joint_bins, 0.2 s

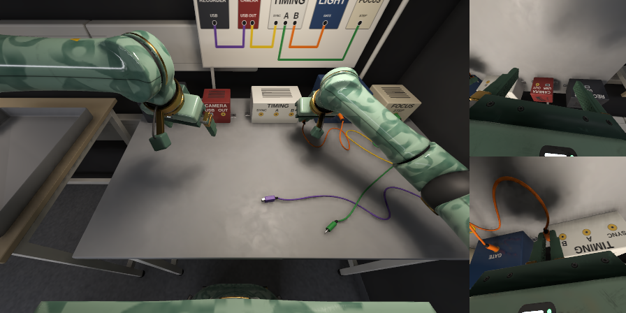R joints 62 35 -48 94 69 -101 72, 639 -239 66, 54 -2 -84, 1 100 -1, 10. L joints 113 38 -99 121 101 -89 97, 496 112 157, 41 -10 -90, 26 97 1, 110. Torso joints 285. Base. Head 0 52. Camera 163 0 463, 61 0 -79, 0 -100 0

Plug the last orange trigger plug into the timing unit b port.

128 126 127 127 126 128 129 0 128 128 128 128 128 128 128 255 128 128 128 128 128 128
